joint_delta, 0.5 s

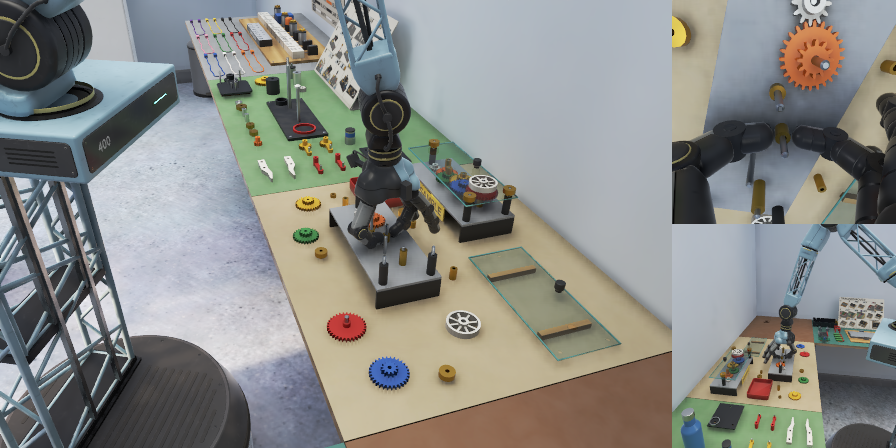R joints -5 45 5 120 -3 11 -33, 617 113 53, 6 7 -100, 71 70 9, 16, tips 0 -22 158, 30 96 176, 0 18 160, -30 97 176. Torso joints 559. Base. Camera 669 -787 666, -14 83 -54, 99 17 0

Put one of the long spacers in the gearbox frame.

R505486504504497511495505t500498500i500525485m500503500r500521486
